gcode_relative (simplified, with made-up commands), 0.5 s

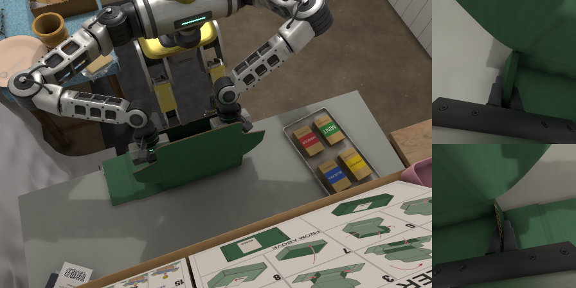R 463 -246 830, 56 -3 -83, -5 -100 0, 2. L 463 -6 828, 45 -2 -89, -3 -100 1, 10. Base. Camera 859 -235 1821, -39 17 -90, 37 93 1

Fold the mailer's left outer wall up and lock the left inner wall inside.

T1 G91 G1 X0.0 Y0.0 Z0.0 A0.0 B0.0 C0.0 S0.1
T2 G91 G1 X10.1 Y-0.4 Z-18.8 A0.0 B-2.9 C-0.6 S8.8
